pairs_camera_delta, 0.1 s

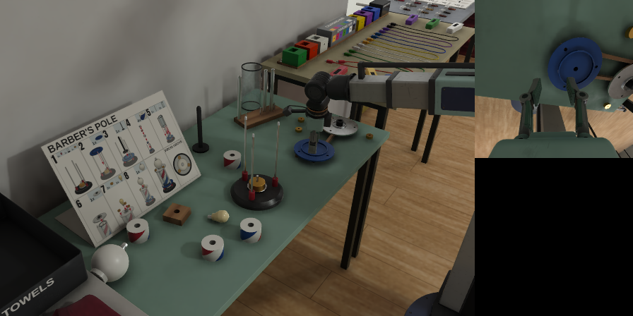R 250 -46 1508, 4 72 69, 25 -68 69, 46. Base. Camera 893, 0 -83 -56

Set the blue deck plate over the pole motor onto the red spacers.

position x=+1 y=+21 z=+20 rotation rx=+0.0 ry=+0.4 rz=+0.3 | base forward=+0 left=+0 turn_left=+0.0
